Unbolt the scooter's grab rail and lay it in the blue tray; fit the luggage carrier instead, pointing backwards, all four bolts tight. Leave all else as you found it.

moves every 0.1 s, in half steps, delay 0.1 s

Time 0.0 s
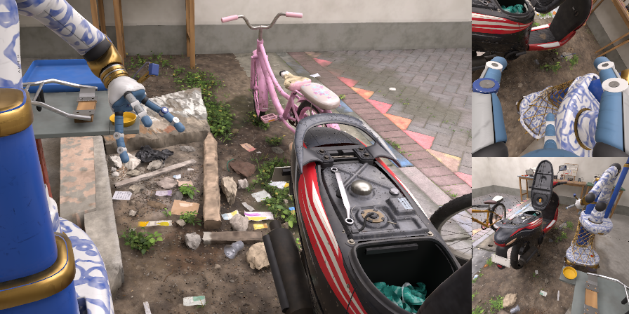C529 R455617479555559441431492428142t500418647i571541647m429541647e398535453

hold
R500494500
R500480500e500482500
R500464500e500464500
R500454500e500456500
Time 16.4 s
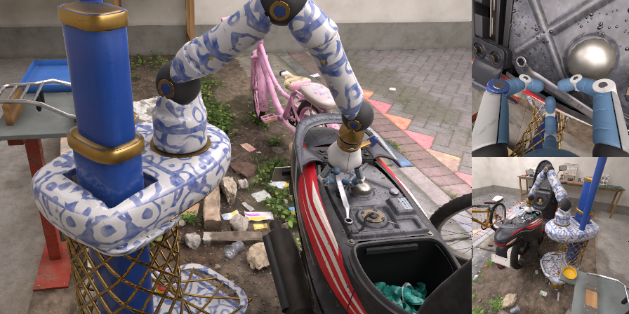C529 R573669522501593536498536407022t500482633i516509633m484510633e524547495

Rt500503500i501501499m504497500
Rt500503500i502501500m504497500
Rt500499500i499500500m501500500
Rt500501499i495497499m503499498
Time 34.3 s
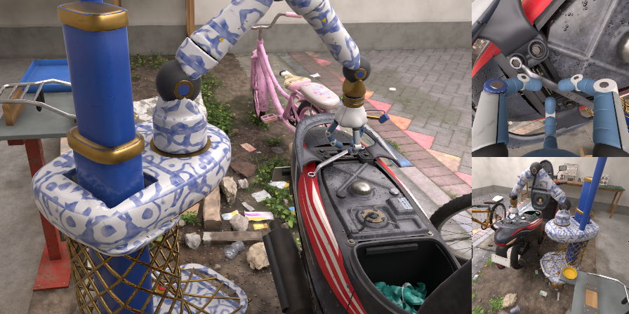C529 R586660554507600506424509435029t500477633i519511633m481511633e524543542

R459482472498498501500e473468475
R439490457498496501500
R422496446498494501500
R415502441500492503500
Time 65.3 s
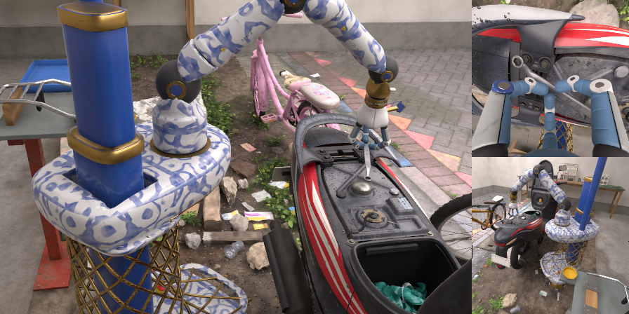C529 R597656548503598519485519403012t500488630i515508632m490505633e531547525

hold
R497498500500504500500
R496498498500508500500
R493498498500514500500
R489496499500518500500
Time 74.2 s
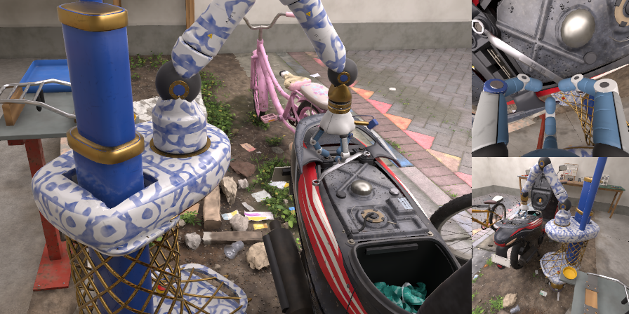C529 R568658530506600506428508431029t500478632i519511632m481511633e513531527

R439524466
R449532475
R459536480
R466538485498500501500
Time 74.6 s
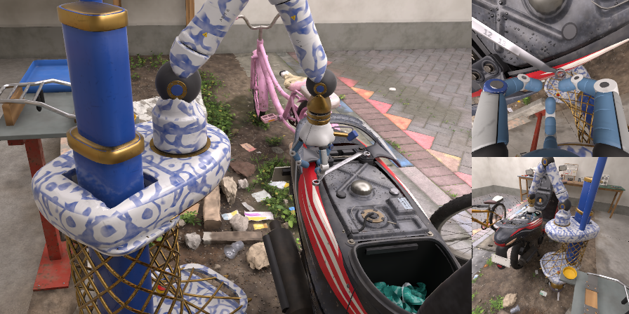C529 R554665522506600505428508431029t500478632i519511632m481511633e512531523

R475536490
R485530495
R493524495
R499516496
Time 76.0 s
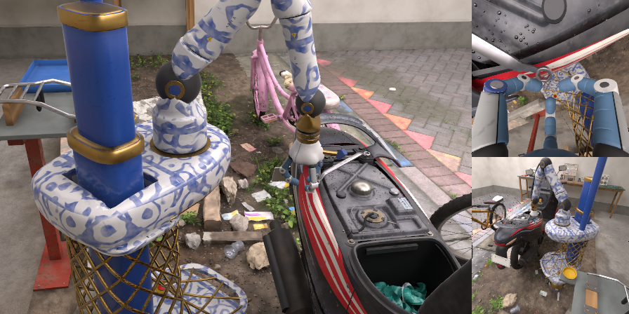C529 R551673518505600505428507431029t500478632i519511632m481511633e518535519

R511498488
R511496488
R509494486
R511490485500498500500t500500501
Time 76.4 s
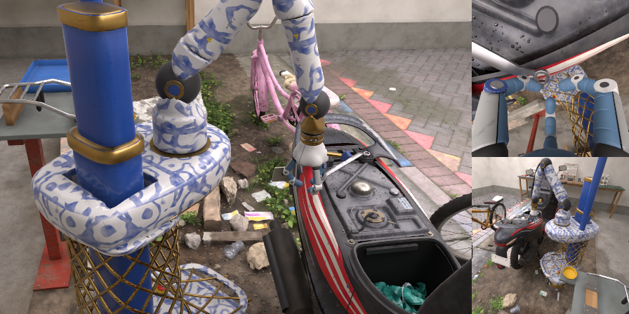C529 R553672516505600505429507430029t500478632i519511632m481511633e518535518

R512490484500496500500
R515490484500494500500
R515492484500494500500
R515494484500496500500e498500486
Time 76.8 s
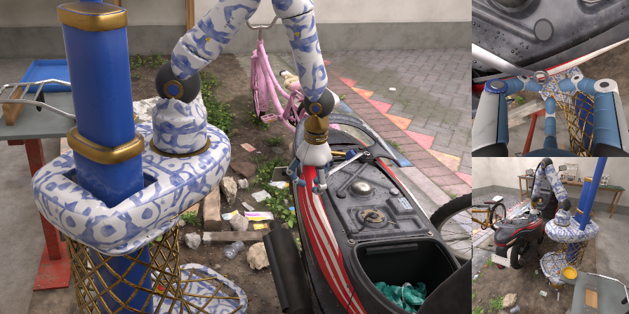C529 R555670513505600505432507427029t500478632i519511632m481511633e517535517

R515496484500496500500
R515496484500496500500
R518498484t500501500
R518500484499500498500t500501500
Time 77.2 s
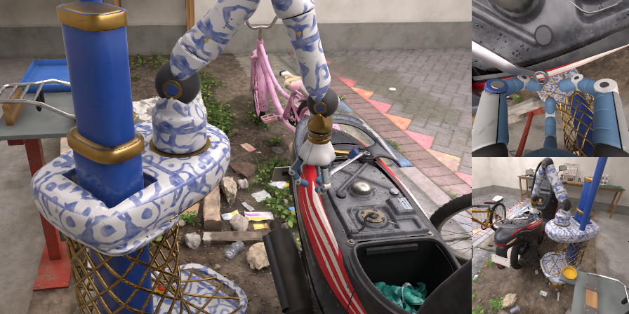C529 R556669512504600506436507424029t500477633i519511632m481511633e517535515

hold
hold
hold
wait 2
R518498481502504499500
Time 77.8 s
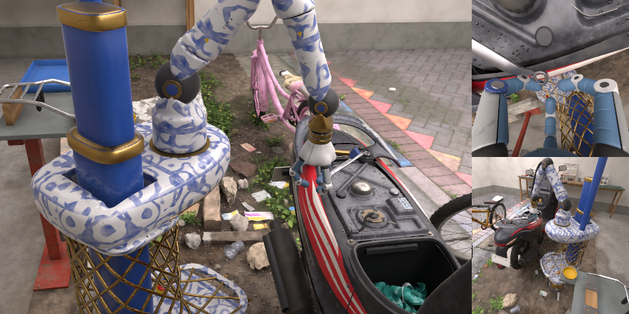C529 R556669512504600505437506423029t500478633i519511632m481511633e517535515

R521498479502502499500
R523500478t500502499
R524500476499504498500
R527500476499504498500
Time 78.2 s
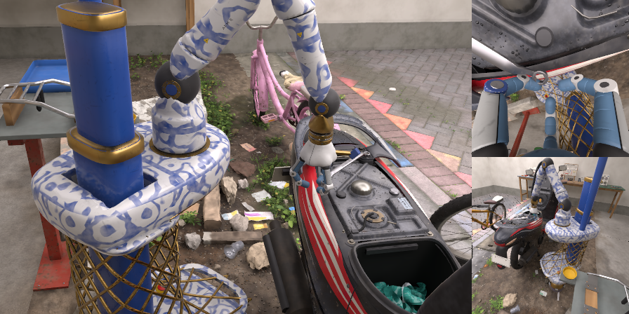C529 R557669511504600505440507421030t500477633i519511632m481511633e517535514

R529500475502504499500
R530498474502504499500t500503499
R532498472
R535498473499506498500t500504498
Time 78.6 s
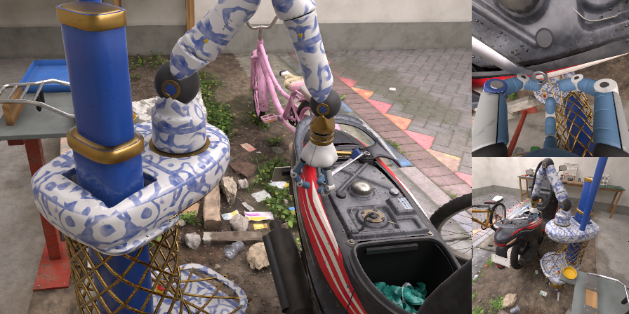C529 R557669511503600506442507419030t500476633i519511632m481511633e518536513

R538498470500506497500
R539500469500508497500t500505498
R541498467500508497500
R541498467500508497500
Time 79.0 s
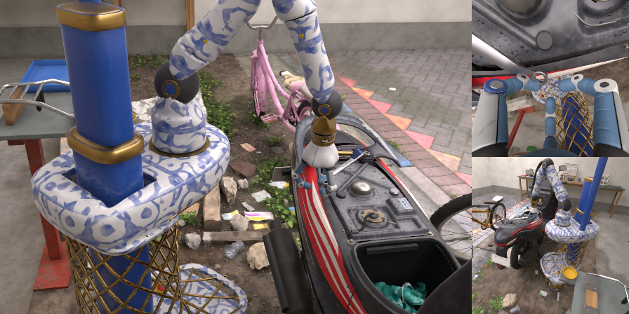C529 R558669510503600506445507416029t500477633i519511632m481511633e518536512

R542498466500506497500
R544498465500506500500t500505498
R544498465500506500500
R548498464500504497500
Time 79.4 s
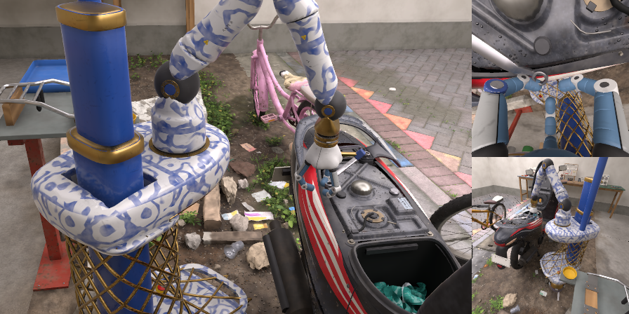C529 R560669508503600506448506415029t500477633i519511632m481511633e519537511

R549498462500504497500
R552498463500502497500t500505498
R552498463500500500500
R555498463500498500500
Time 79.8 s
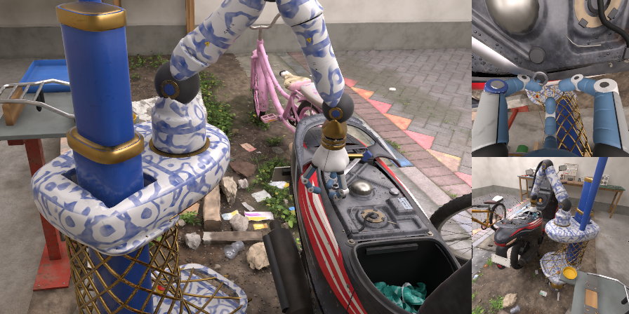C529 R565669504503600506454507411029t500478633i519511632m481511633e521539509

R555498466500496497500
R553498467500496497500
R550498470500496500500
R550498472500494500500
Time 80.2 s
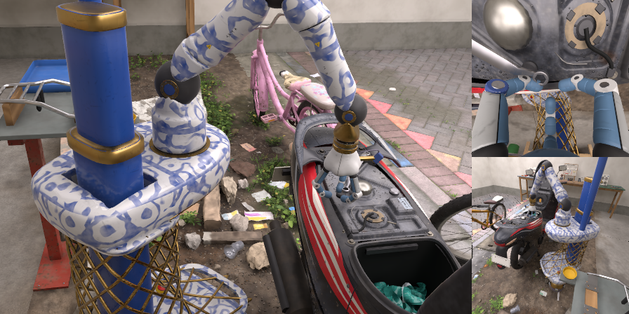C529 R572669500502600506462507408028t500479632i519511632m481511633e524542506

R549500474500494497500
R548498477500494497500
R544498480500492500500t500503499
R537500484500494500500e512518484
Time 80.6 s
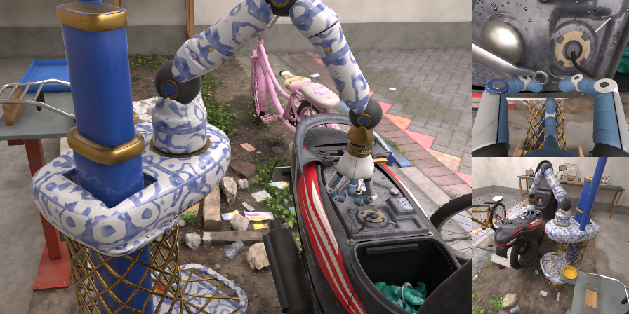C529 R579669497502600507469507405028t500479632i519511632m481511633e527546504

R532500485500496500500
R526498488500496500500t500502499
R521498490500496500500
R516500494502496499500
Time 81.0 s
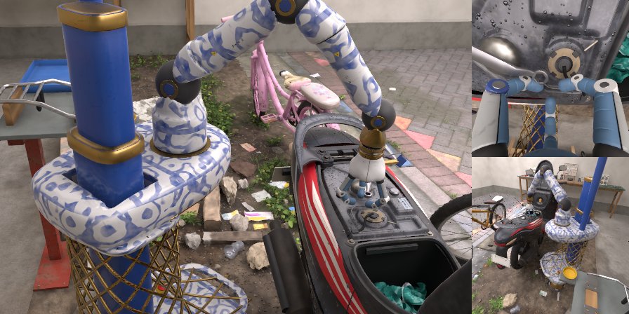C529 R584669495501600507475507403028t500479632i519511632m481511633e529549502

R515500495t500501499
R509500498500500500500
Rt500499500
R500498500t500498501
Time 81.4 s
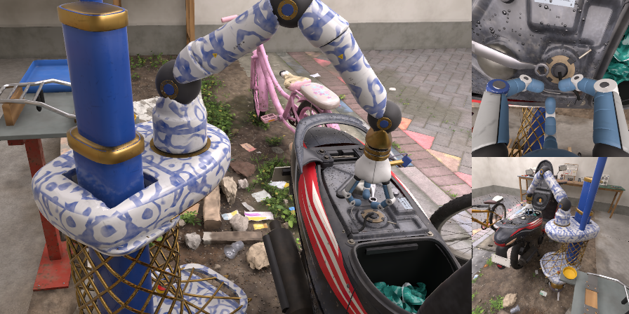C529 R586669494502600507476507403027t500480632i519511632m481511633e529550502

Rt500498501
hold
hold
R496500501
R489500502500504500500
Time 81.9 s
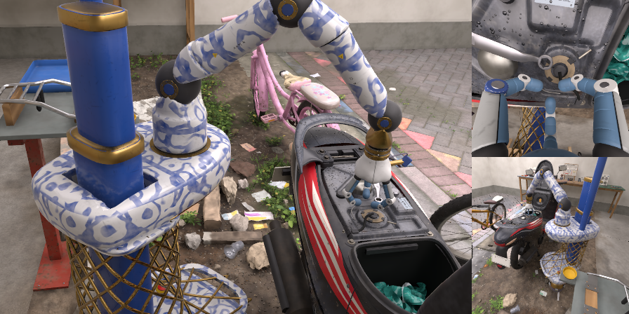C529 R586669494502600507476507403028t500478632i519511632m481511633e529549502

R485500505500506500500
R485498505500506500500
R490492504500504500500
R496484501
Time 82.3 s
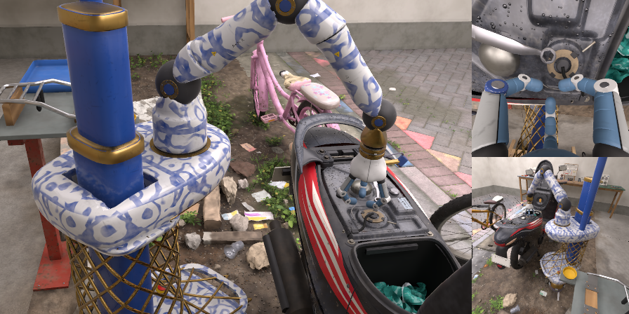C529 R583668495502600507472507404028t500478632i519511632m481511633e527547503

R500476500
R501472502t500499500m499500500
R502478509
R507484518t500499500
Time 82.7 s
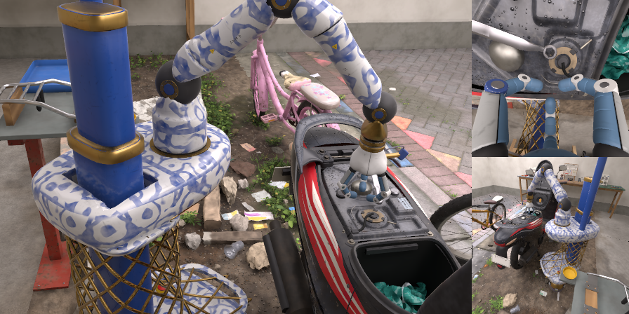C529 R583663496502600507472507404029t500478632i519511632m480511633e525545504

R515482535t500499500
R519476550
R525474563502500499500
R529474570506498498500
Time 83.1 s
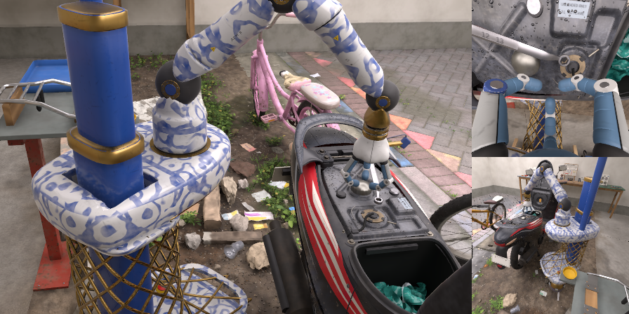C529 R587659506502600507472508404030t500477632i519511632m480511633e525543510

R531480576511494498500
R533488577517490498500
R534494579523488496500e516520488
R534498576524486495500e517524480
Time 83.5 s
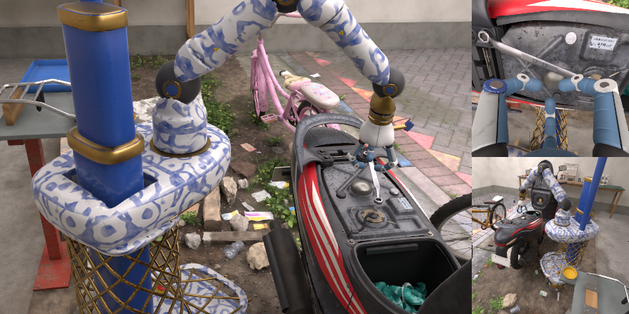C529 R594656523503598519479519404030t500477632i519511632m480511633e528545511

R532500568523486493500
R526502557520490496500
R518502542516492497500
R511500525510496496500
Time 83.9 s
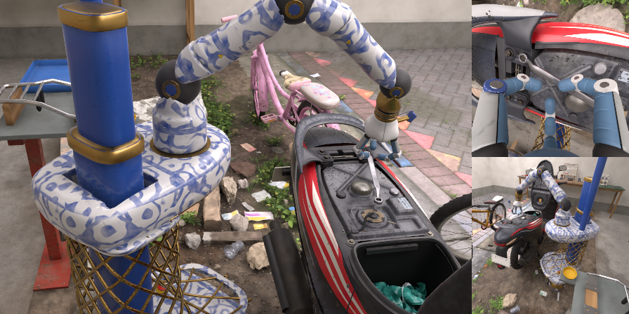C529 R601656537504594533488534407030t500477632i519511632m480511633e532550509

R506500510506498498500
hold
R500500500
hold
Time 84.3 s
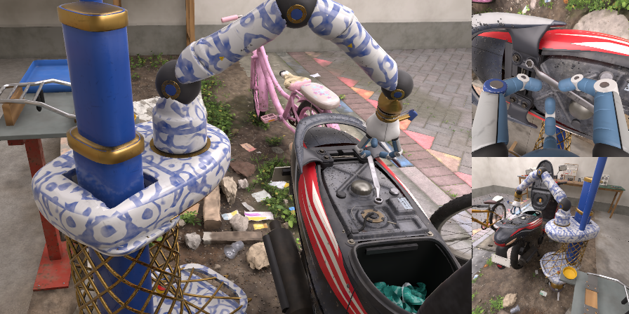C529 R601656537504594535489535407030t500477632i519511632m480511633e532551508

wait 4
R497506500
R497512500500498500500
R496520498
R496524498500498500500
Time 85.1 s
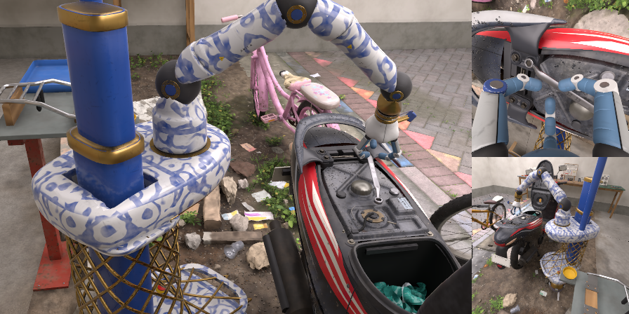C529 R600658537504594535490535407030t500477632i519511632m480511633e533552508

R497524500
R500522500
R500516500
R500510500
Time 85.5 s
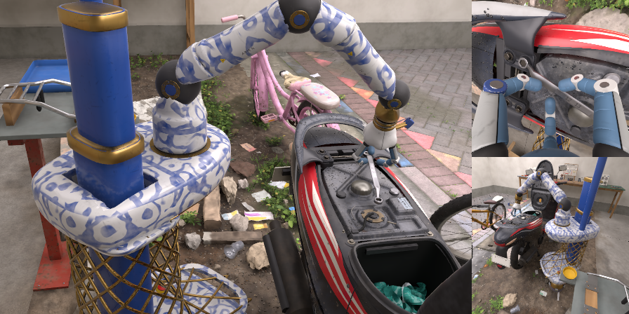C529 R600663537504594535490535407030t500477632i519511632m480511633e535555508

hold
hold
Rt500503500i498499500m503499500
Rt500505500i496498500m504498500
Rt500505500m504498500
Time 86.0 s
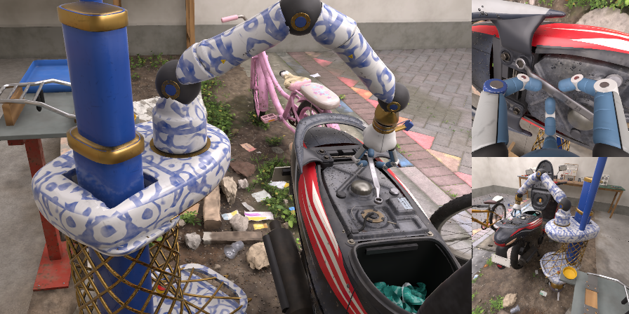C529 R600664537504594535490535407028t500478632i519511632m481511633e535555508

Rt500504500i496497500m504497500
Rt500503500i496497500m504497500
Rt500503500i496497500m504497500
Rt500504500
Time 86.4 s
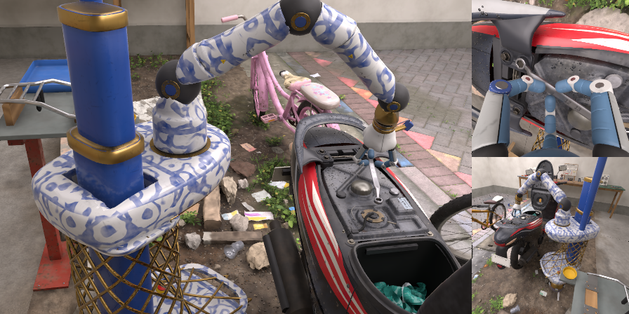C529 R600664537504594535490535407016t500484633i514508633m486508633e535555508

Rt500500499i497499498m503499498
Rt500501497i494498495m506497495
R500500500t500503496i491496493m509496493
hold
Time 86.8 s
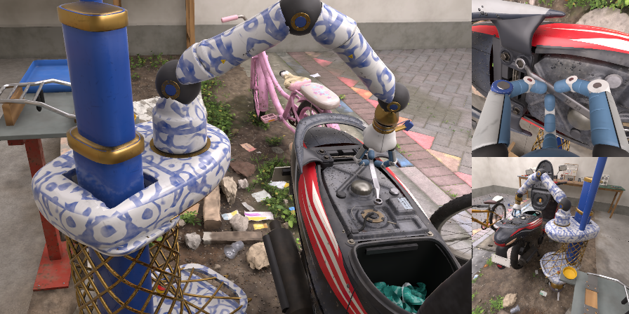C529 R600664537504594535490535407015t500486631i514507633m486507633e535555508

Rt500503499
Rt500501500
hold
hold
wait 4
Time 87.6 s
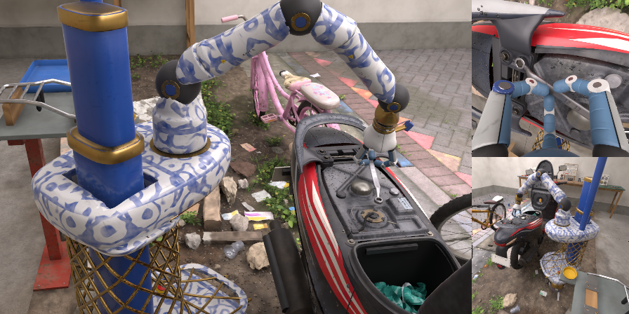C529 R600664537504594535490535407012t500489629i514506632m486506632e535555507

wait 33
R499494498497500500500
R500490497493500501500
R500490497493500501500
R500494497493500501500t500502500i490497494m510497494
R498494501
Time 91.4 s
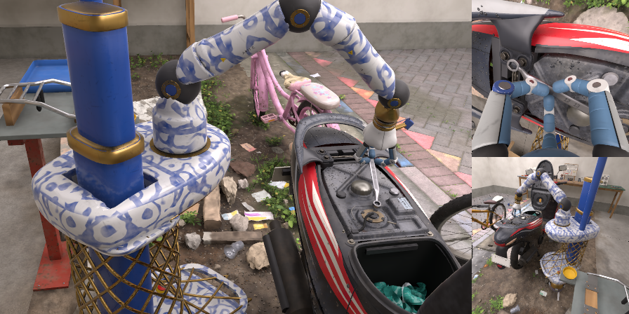C529 R600662537504595531490532406011t500489628i513505632m486505632e534553510

R498494504496500501500
R500494500t500500501
R500494497m510497495
R500492500t500497503i494500497m506499498
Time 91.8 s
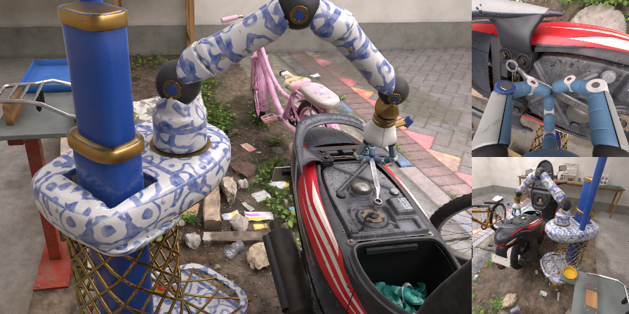C529 R600661536503596529490529405008t500491628i513504632m487504632e534553511

R500490503497500500500t500496503i495500498m505500498
R500488503494500500500
R500484503492500499500
R501482502489500502500
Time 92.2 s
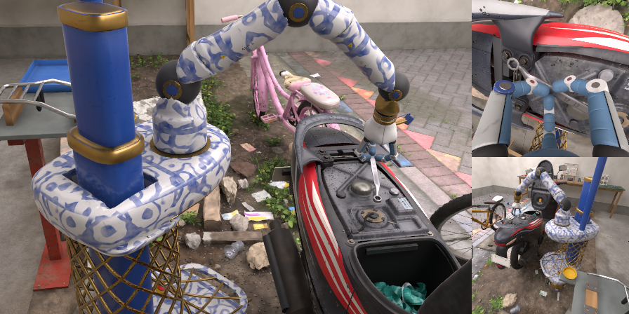C529 R600659537503597526490526404010t500489629i513505633m487505632e533551514

R500484503489500502500
R500486503491500502500
R498486501493500501500
R500490500
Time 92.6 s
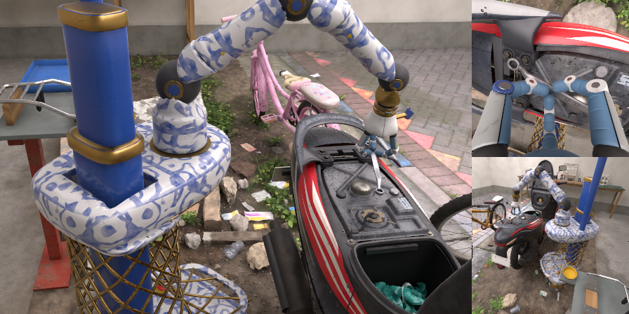C529 R600656537502598520490520403010t500489629i513505633m487505632e532549518

hold
hold
R493500501500498500500
R486498502500496500500
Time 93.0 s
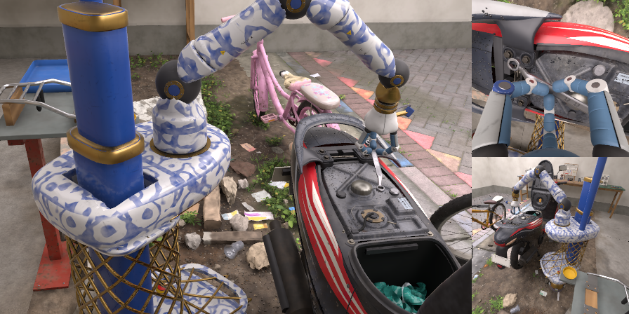C529 R600655537502598519490519402010t500489629i513505633m487505633e532549518

R476496503500494500500
R466496506500490500500
R454496508500488500500
R444496509500486500500e474474491
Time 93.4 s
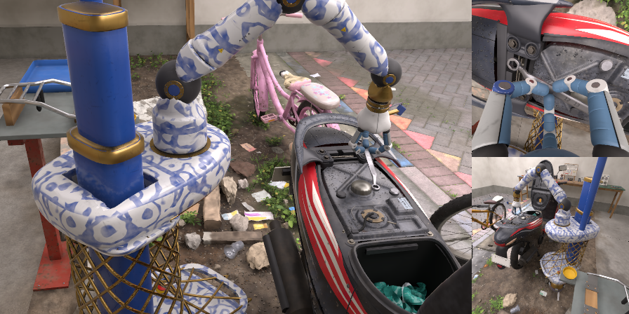C529 R591655539501598519498519402010t500489629i513505633m487505633e528544518

R440496510500484500500
R438498508500484500500
R440500510500484503500
R444502509500486503500
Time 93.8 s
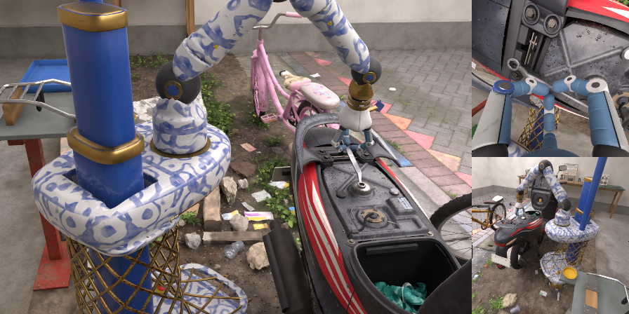C529 R578655541498598519510519402010t500489629i513505633m487505633e521538517

R450504506501488502500
R460502506500490500500
R473502505498492501500
R483502504498494501500
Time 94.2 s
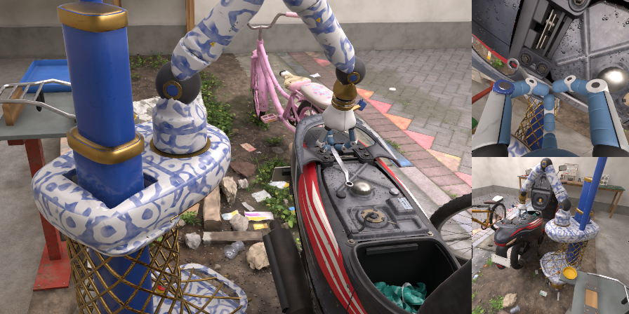C529 R570655542497598519516519403010t500489629i513505633m487505633e518535517

R491500502
hold
hold
hold
hold
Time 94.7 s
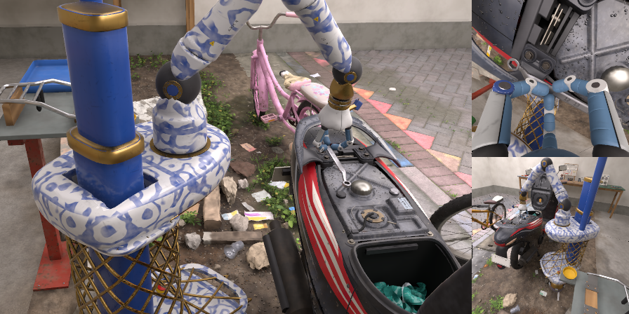C529 R569656542497598518517519403010t500489629i513505633m487505633e517535517

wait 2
R503504497
R506510495
R510516494503502500500
R513518494
R510514494502502499500
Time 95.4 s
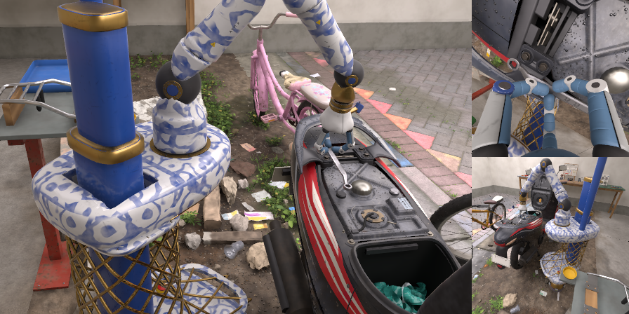C529 R571659541497598520516520403010t500489629i513505633m487505633e520538516

R507512496502502499500
R505510496503502500500
R503512497503500500500
R500508500497500500500
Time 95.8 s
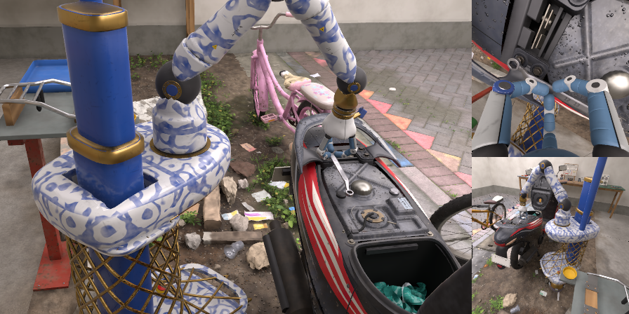C529 R572661540497598521515522404010t500489629i513505633m487505633e522540514

R498502501492500499500
R498500501487500498500
R500498500490500498500
hold
